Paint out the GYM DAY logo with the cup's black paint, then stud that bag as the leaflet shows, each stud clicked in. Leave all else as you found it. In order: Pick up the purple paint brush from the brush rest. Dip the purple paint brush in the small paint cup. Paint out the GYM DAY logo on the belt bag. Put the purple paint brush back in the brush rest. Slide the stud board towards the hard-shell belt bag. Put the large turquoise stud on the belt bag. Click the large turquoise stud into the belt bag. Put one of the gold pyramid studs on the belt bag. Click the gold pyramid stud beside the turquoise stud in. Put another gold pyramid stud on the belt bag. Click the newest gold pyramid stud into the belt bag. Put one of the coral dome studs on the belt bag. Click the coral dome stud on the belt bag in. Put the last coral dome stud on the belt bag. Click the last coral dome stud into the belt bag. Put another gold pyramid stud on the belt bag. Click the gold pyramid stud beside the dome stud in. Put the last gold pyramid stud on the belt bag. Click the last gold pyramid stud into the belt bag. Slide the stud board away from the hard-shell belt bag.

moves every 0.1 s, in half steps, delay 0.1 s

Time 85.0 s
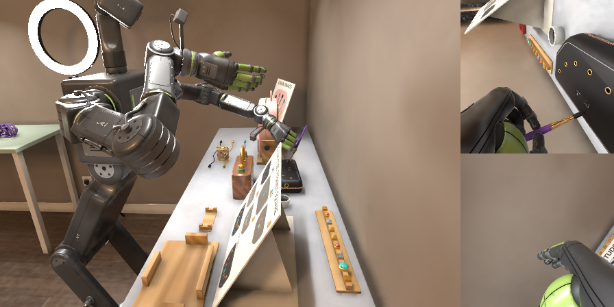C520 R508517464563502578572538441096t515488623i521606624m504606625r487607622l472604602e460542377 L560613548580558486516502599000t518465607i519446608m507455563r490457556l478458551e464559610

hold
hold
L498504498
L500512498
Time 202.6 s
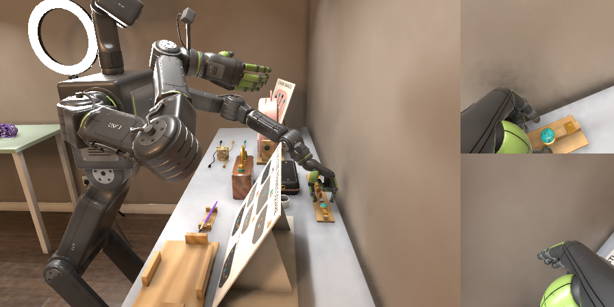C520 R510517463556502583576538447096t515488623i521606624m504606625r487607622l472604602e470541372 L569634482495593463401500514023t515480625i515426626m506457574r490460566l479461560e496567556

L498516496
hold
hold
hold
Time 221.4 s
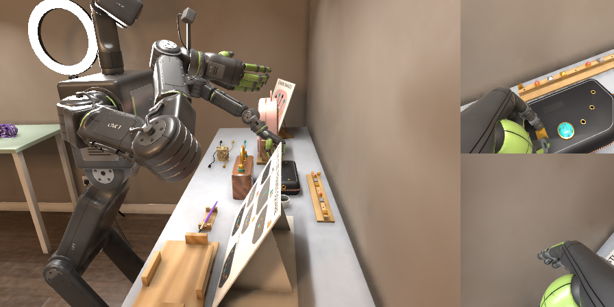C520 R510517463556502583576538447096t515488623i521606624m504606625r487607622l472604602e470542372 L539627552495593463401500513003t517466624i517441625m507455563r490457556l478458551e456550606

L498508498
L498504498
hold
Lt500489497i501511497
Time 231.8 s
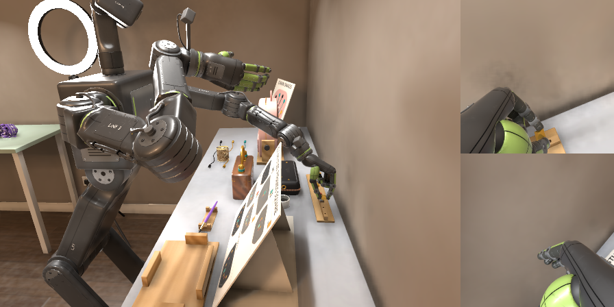C520 R510517463556502583576538448096t515488623i521606624m504606625r487607622l472604602e470541372 L565620476496593463401501513003t515467624i516442625m506456568r490460559l479460554e497559560

L463470579m500500497l500499498e471476578
L457488591
L455494597m500499498r499499499
L453498597
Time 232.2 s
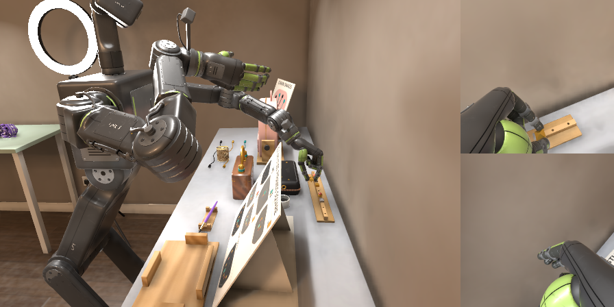C520 R510517463556502583576538448096t515488623i521606624m504606625r487607622l472604602e470541372 L559615491496593463401501513003t515467624i516442625m506456565r490459557l478459552e492556574

L453498597m500499498r500499499l500499499
L453500597
L453498597e435476565
L453498597r500499499
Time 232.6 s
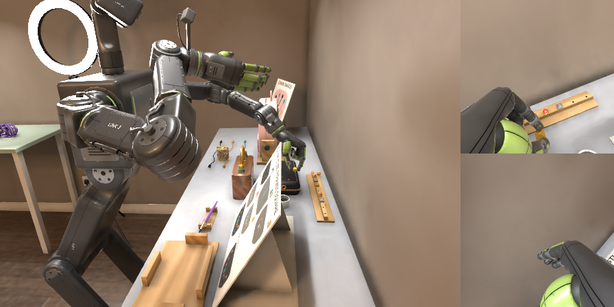C520 R510517463556502583576538448096t515488623i521606624m504606625r487607622l472604602e470541372 L548615515495593463401500513004t515467624i516442625m506455562r490458556l478458551e474552595

L455498595500500500500
L459510583
L469528560
L481538540
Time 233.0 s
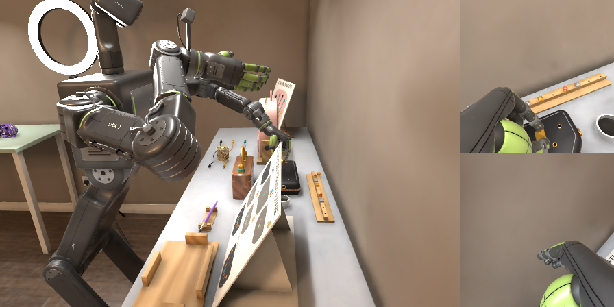C520 R510517463556502583576538448096t515488623i521606624m504606625r487607622l472604602e470542372 L539616534495593462401500513004t515467624i516442625m506455562r490457556l478458551e461549604

L490536522
L494524508
L496508502502500500500
hold
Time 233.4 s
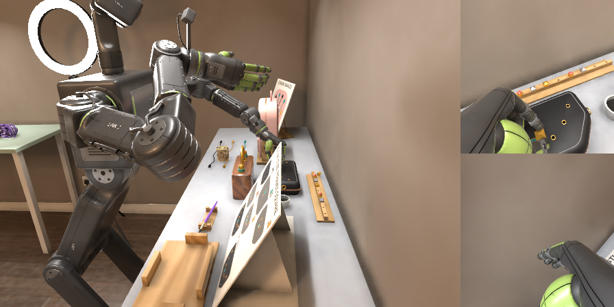C520 R510517463556502583576538447096t515488623i521606624m504606625r487607622l472604602e470542372 L537623539495592462401500513004t515467624i516442625m506455562r490457556l478458551e460550605

hold
hold
L500502488
L500508480
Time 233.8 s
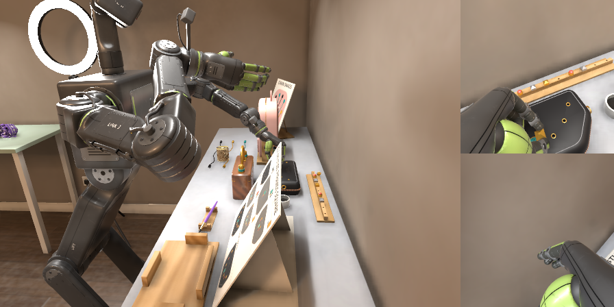C520 R510517463556502583576538447096t515488623i521606624m504606625r487607622l472604602e470542372 L537623539495593463401500513004t515467624i516442625m506455562r490457556l478458551e460550604

L498510478
L498510482t502488497
L498510488
L498510494
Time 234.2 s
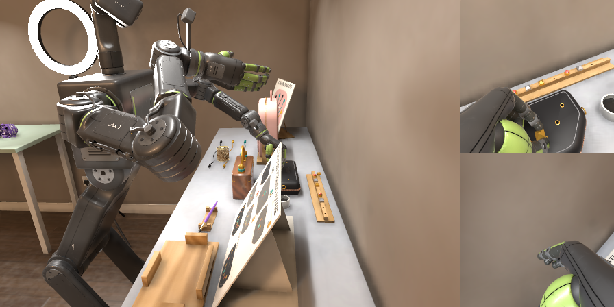C520 R510517463556502583576538447096t515488623i521606624m504606625r487607622l472604602e470542372 L537626535495593463401500513004t516467624i516442625m506455562r490457556l478458551e462552603

L498508496
L498508498
hold
hold
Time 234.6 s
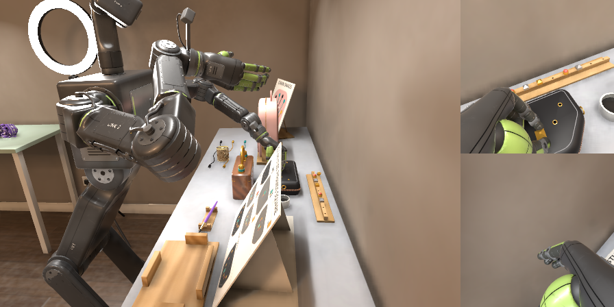C520 R510517463556502583576538448096t515488623i521606624m504606625r487607622l472604602e470542372 L537627534495593463401500513004t517467624i516442625m506455562r490457556l478458551e463553603

L496504500
hold
hold
L498498498
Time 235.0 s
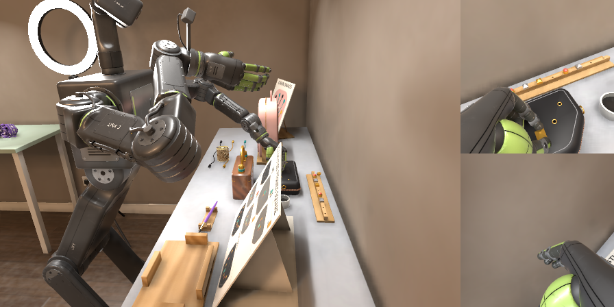C520 R510517463556502583576538447096t515488623i521606624m504606625r487607622l472604602e470542372 L537628534495593463401500513004t517467624i516442625m506455562r490457556l478458551e463553602

L498496498
L500500498
L498504498
L498506498
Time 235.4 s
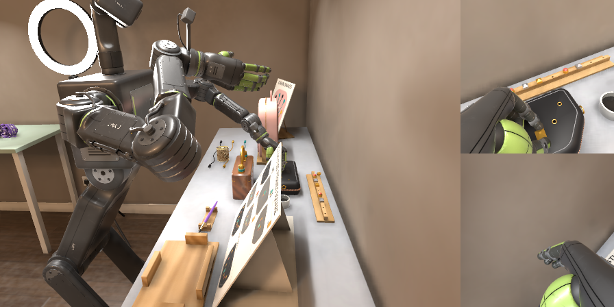C520 R510517463556502583576538447096t515488623i521606624m504606625r487607622l472604602e470542372 L537628534495593463401500513004t517467624i516442625m506455562r490457556l478458551e463553602

hold
Lt499488496
hold
Lt499491498i501508498
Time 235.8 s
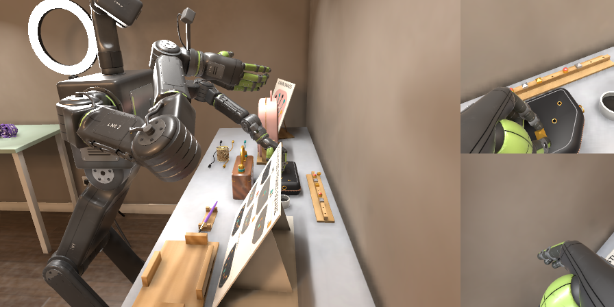C520 R510517463556502583576538447096t515488623i521606624m504606625r487607622l472604602e470542372 L537629534495593463401500513003t517467624i516442625m506455562r490457556l478458551e463554602

Lt499497499i500503499
Lt500501500i500499500
Lt500503500i500497500
Lt500504500i500496500
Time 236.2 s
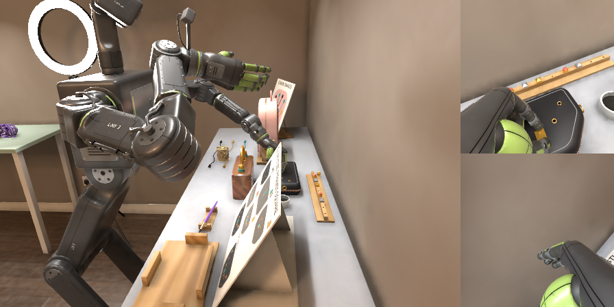C520 R510517463556502583576538447096t515488623i521606624m504606625r487607622l472604602e470542372 L537629534495593463401500513005t517468624i516441625m506455562r490457556l478458551e463554602

hold
Lt500503500
Lt500503500
L498496500t500503500i500498500
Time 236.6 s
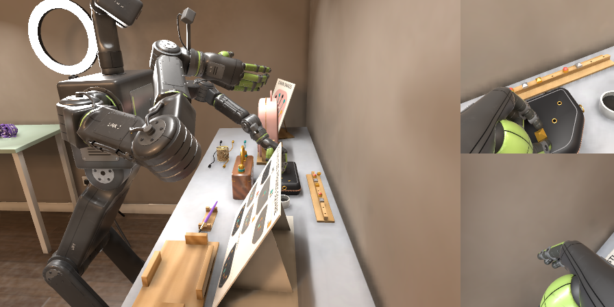C520 R510517463556502583576538447096t515488623i521606624m504606625r487607622l472604602e470542372 L537629534495593463401500513009t517471624i516438625m506455562r490457556l478458551e463554602

L498488500i499498500
L496478498
L496474498t499499500m500500502r500502502l500501501
L496476500m500501507r500502506l500501503
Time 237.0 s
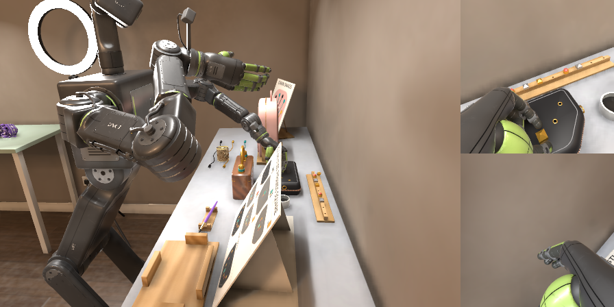C520 R510517463556502583576538447096t515488623i521606624m504606625r487607622l472604602e470542372 L537627534495593463401500513012t517473624i515436625m506455562r490457556l478458551e462553603

Lt498498500i500499500m500501505r500502505l500501503
L498494498m500501507l501502506
Lm500499504r500499504l501501503
Lm500499504r500500504l500500503
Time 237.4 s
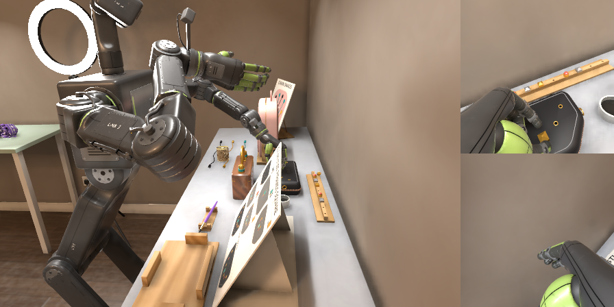C520 R510517463556502583576538447096t515488623i521606624m504606625r487607622l472604602e470542372 L537624535495593463401500513010t515471624i515435625m506456570r490460561l478461556e462552603

L498496498m500500502r500499503l500500502
Lm500500502r500500502
Lt500496500i500504500m500501502l501501502
hold
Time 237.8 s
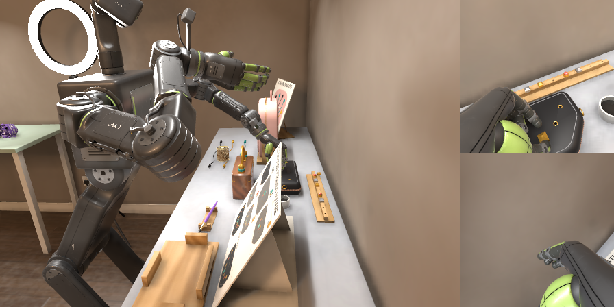C520 R510517463556502583576538447096t515488623i521606624m504606625r487607622l472604602e470542372 L537624535495593463401500513010t515471624i515435625m506456573r490459565l478461559e462552603

Lt499496500i500505500
Lt500496500i501505500
Li501505500
Lt500496500i500505500
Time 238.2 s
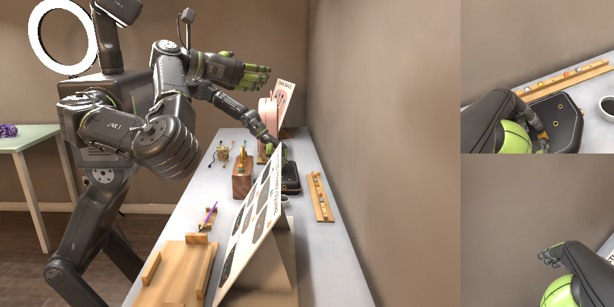C520 R510517463556502583576538447096t515488623i521606624m504606625r487607622l472604602e470542372 L537624535495593463401500513001t515465624i516441625m506457574r490459566l479461560e462552603

L498498498t500496500i500505500
Lt500496500i501505500
Lt500496500i501505500
Lt500496500
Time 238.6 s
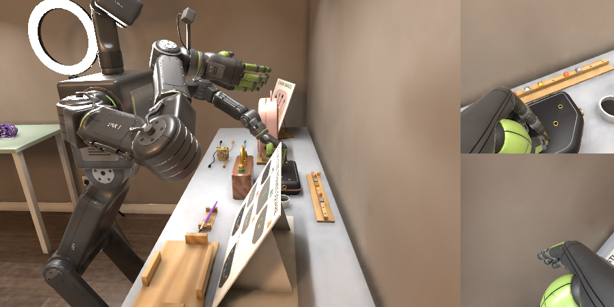C520 R510517463556502583576538447096t515488623i521606624m504606625r487607622l472604602e470542372 L537624535495593463401500513000t515461624i517447626m506457574r490459566l479461560e462552603

Lt500497499i500505498
L498498498t500493498i501508498m500500497r500500497l500500498
Lt500495499i500502499l500500497
L500498498t500494499i500502500l500499498
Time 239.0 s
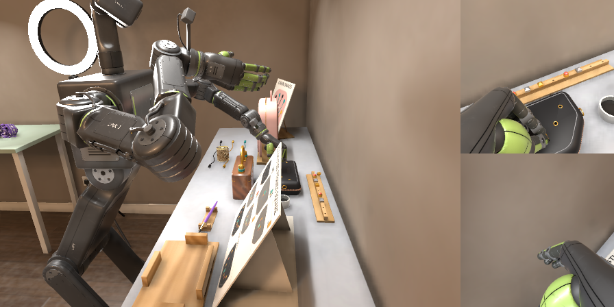C520 R510517463556502583576538447096t515488623i521606624m504606625r487607622l472604602e470542372 L537624535495593463401500513000t515461625i517450625m506457573r490459565l479461559e462552603

Lt501493498i501505498m500500498r499500498l500499498
Lm500500498
L498502500t501496499i501504499
L498510500t500498499i500498500m500500501r500500501l500500501
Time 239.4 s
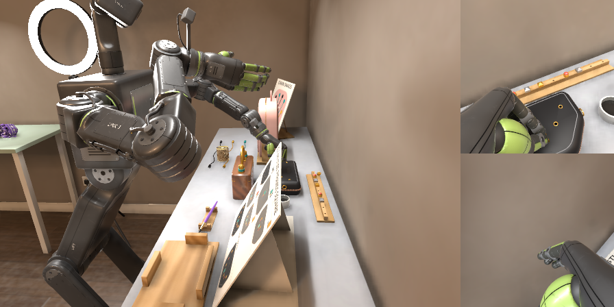C520 R510517463556502583576538447096t515488623i521606624m504606625r487607622l472604602e470542372 L537624535495593463401500513000t515461625i517450625m506457570r490459562l478460556e462552603

L498516498m500500503r500500503l501500502
L498518498t501489497i502509497r500500502e508502496
L496524498i501508497m500500501
L496530500m500500499r500500499l500500499
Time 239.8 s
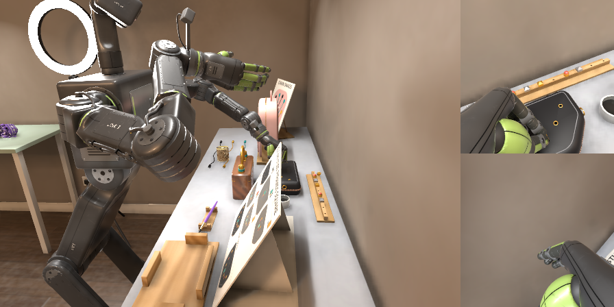C520 R510517463556502583576538447096t515488623i521606624m504606625r487607622l472604602e470542372 L538626534496593462401501513000t515462625i518452625m506457572r490459564l479460558e463552603

L496532500
hold
hold
L494516502t501491497i501506498
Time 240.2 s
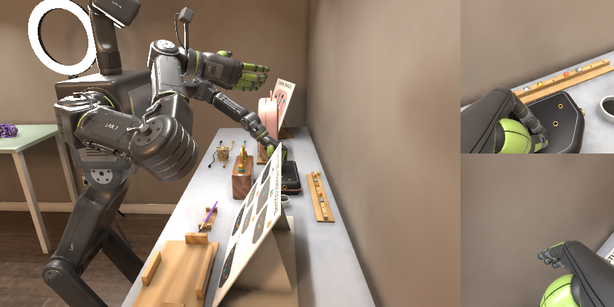C520 R509517463556502583576538448096t515488623i521606624m504606625r487607622l472604602e470542372 L538626534497592462401502513000t515462626i517452625m506457571r490459563l479461557e463553602

L494498502t500497499i500502499
L498482500t500502500i500499500
L502468500t500504501i500497501
L520468504502500498500t500512499i498483501m500500501r500500501l500500501
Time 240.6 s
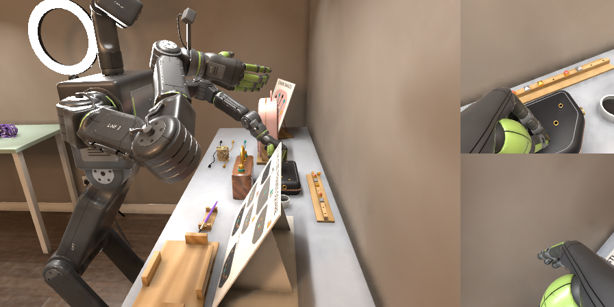C520 R511518463556502583576538447096t515488623i521606624m504606625r487607622l472604602e470542372 L538624535495593463401499513000t515464626i517453624m506457571r490460563l479461557e462551603

L540482511506500498500t500512499i497479502m500500502r500500502l500500502
L564492515508500498500t500509499i498484500m500500503
L580496519508500498500r500500502
L588496523508500498500i500497499e555500461
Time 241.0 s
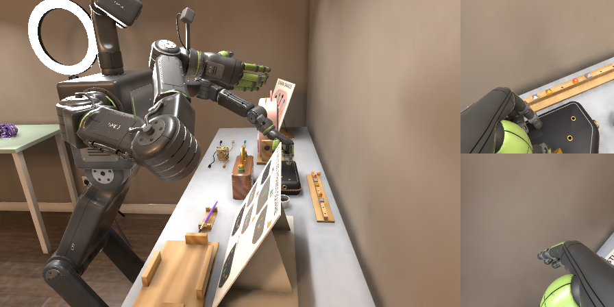C520 R510517463556502583576538447096t515488623i521606624m504606625r487607622l472604602e470542372 L547621537496594466401500513014t515475625i515434626m507457573r490460565l478461559e467551601

L588496525510500498500t500500499
L586498523510500498500t500499500i500499500
L580504521510500498500
L560520515508500498500l501500501
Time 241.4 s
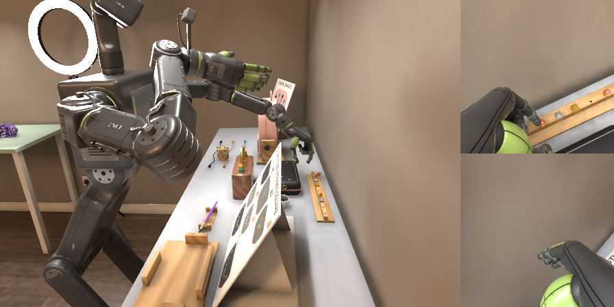C520 R510517463556502583576538447096t515488623i521606624m504606625r487607622l472604602e470541372 L569622543496596473401499514016t515475624i515431625m507457574r490460566l478461559e481553588

L538534511
L522536508
L512526504
L502512500
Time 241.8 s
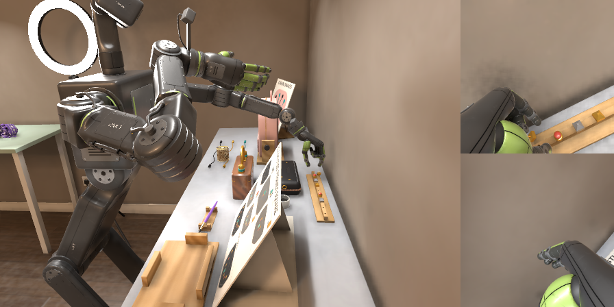C520 R510517463556502583576538447096t515488623i521606624m504606625r487607622l472604602e470541372 L577628545496597476401499514016t515475625i515431625m507457574r490460566l479461560e485558582

hold
hold
hold
L496508486
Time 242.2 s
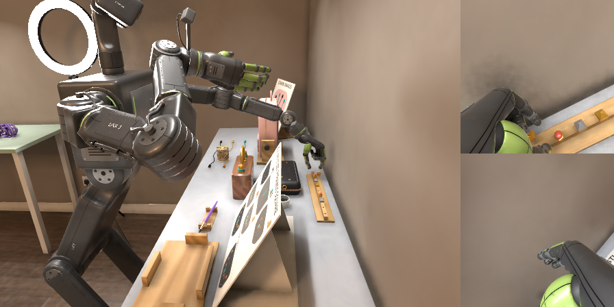C520 R510517463556502583576538448096t515488623i521606624m504606625r487607622l472604602e470541372 L578630546497597476401500514016t515475625i515431625m507457574r490460566l479461560e486559581

L494518472
L492522470
L494518480
L496516490
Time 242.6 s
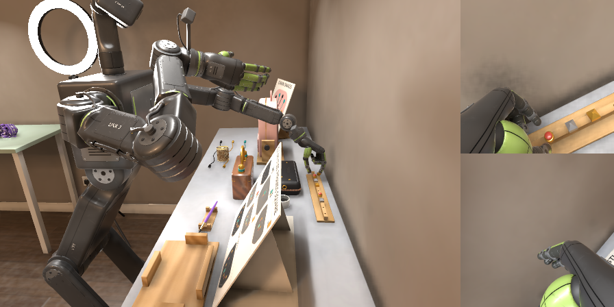C520 R510517463556502583576538447096t515488623i521606624m504606625r487607622l472604602e470541372 L577634541496597476401500514016t515475625i515431625m507457574r490460566l479461560e487561579

L496516496
hold
hold
L498496500
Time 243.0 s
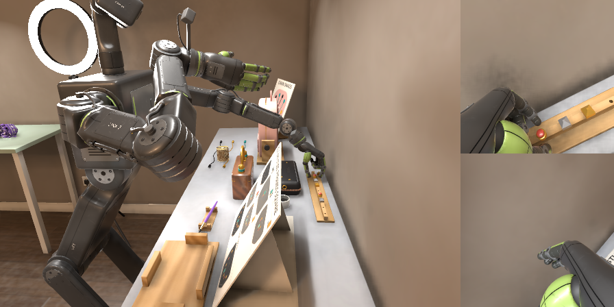C520 R510517463556502583576538447096t515488623i521606624m504606625r487607622l472604602e470541372 L576637540496597476401500514016t515475625i515431625m507457574r490460566l479461560e487562578

hold
Lt500494500i500505500
hold
Lt500494500i500505500
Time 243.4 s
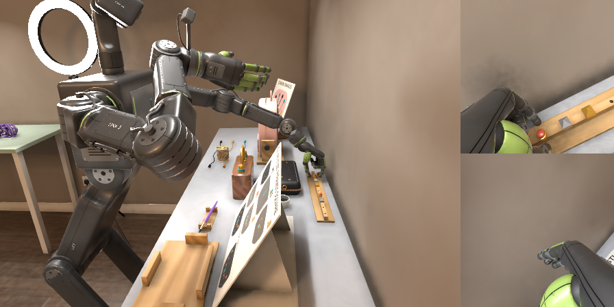C520 R510517463556502583576538447096t515488623i521606624m504606625r487607622l472604602e470541372 L576637540497597476401500514012t515472625i515434626m507457574r490460566l479461560e487562578

Lt500495500i500505500
Lt500495500i500505500
Lt500495500i501506500
Lt500497499i500503499
